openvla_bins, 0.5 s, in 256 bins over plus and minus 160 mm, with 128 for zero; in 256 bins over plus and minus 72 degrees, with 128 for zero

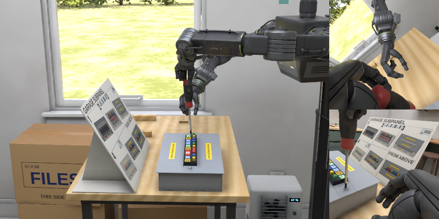R 105 11 1794, 12 93 -34, -90 -4 -44, 18, tips 13 24 104, 20 54 105, 5 55 105, -8 34 56, -18 33 50. L 85 -78 1632, 2 96 27, 9 27 -96, 26, tips 12 -20 104, 21 -59 106, 4 -58 105, -8 -36 47, -18 -35 43. Base. Camera 619, -1 -96 -27

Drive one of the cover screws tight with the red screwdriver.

128 128 128 128 128 128 57 128 128 128 128 128 128 128 128 128 128 128 128 128 128 128 130 129 122 128 45 105 35 128 128 128 128 128 128 128 128 128 128 128 128 128 128 128 128 128 128
